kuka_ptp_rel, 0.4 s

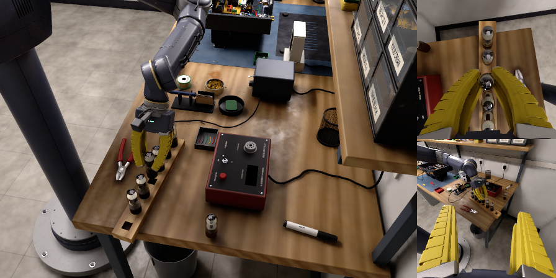R joints 4 38 47 133 -112 117 -54, 379 -376 1156, 54 77 -36, 79 -60 -11, 110. L joints 69 23 -86 100 -129 70 -16, 570 -59 899, 11 -48 -87, -95 -29 5, 21. Camera 1008 -489 1609, -36 60 -72, 86 51 0

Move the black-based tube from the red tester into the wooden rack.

L: PTP_REL {A1 -0.73, A2 -0.40, A3 -0.38, A4 -0.45, A5 -0.90, A6 -0.54, A7 0.28}
L: GRIP(0.3)
